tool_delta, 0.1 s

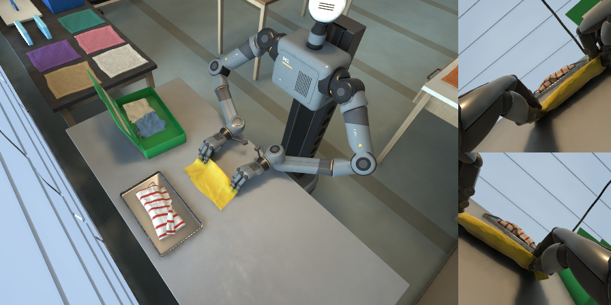R -78 1072 769, -48 77 -43, -58 -64 -50, 0, tips 14 41 124, 24 50 125, 6 52 126, -13 48 121. L 53 1068 640, -53 77 -36, 62 64 45, 0, tips 16 -39 124, 24 -51 125, 6 -52 125, -13 -47 121. Base. Camera 1106, 2 80 60, 100 -3 0

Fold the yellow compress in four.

R500498500500500500500t509541477i498475487m500486492r500500500 L501503500500500500500t507461478i498523488m500512493r500500500 B500500500
